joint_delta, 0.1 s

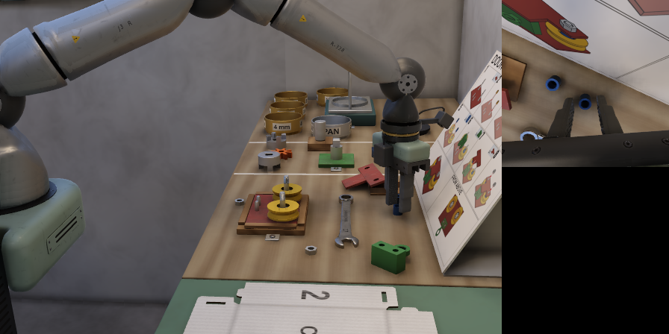R joints 62 63 -18 63 19 57 -21, 261 -633 24, 0 0 -100, -86 -50 0, 31. Torso joints 525. Camera -811 -531 459, 94 14 -32, 14 -99 -4

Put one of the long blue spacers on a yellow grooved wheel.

R500503501500501495499500
